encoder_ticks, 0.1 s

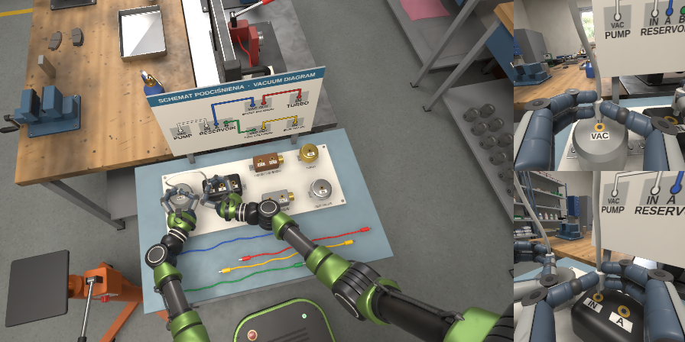R joints -24 17 52 102 -41 -28, 673 115 113, 91 40 -5, 41 -90 16, 3, tips 0 -9 126, 12 10 131, -12 12 131. L joints 12 7 65 92 -57 -23, 684 214 108, 99 -10 -4, -11 -98 -17, 3, tips 0 9 126, 12 -11 131, -12 -12 131. Torso joints 758. Base. Camera 255 85 1075, 39 -13 -91, -31 -95 0
1780,2243,2641,3211,1584,1731,3,0,-9,126,12,10,131,-12,12,131,2189,2129,2784,3097,1395,1787,3,0,9,126,12,-11,131,-12,-12,131,758,0,0,2048

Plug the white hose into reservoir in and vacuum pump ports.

1779,2243,2641,3211,1584,1731,0,0,4,118,12,-4,122,-12,-3,123,2189,2129,2785,3097,1396,1787,0,0,-4,118,12,4,122,-12,2,123,758,0,0,2048
